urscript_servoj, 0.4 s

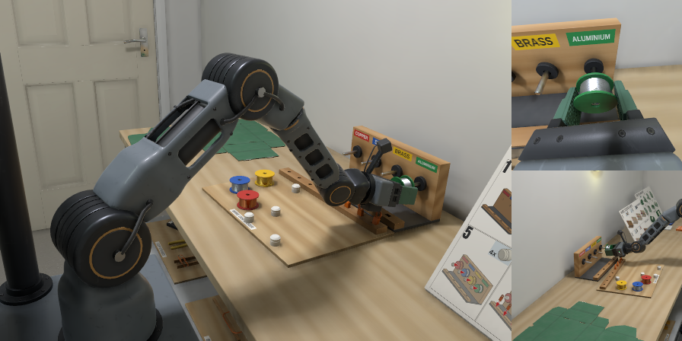R joints -13 46 94 -154 38 -25, 722 105 880, 97 -5 -25, -1 -99 13, 53. Torso joints 402. Base. Camera -4 -639 1314, 40 84 -37, 90 -43 2
servoj([-0.2314, 0.8016, 1.6374, -2.6913, 0.6581, -0.4301])
rq_move(111)
set_torso([0.402])
set_base([0.000, 0.000, 0.0000])

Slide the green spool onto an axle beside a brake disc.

servoj([-0.2175, 0.8764, 1.4907, -2.6930, 0.6145, -0.4496])
rq_move(137)
set_base([0.000, 0.000, -0.0007])
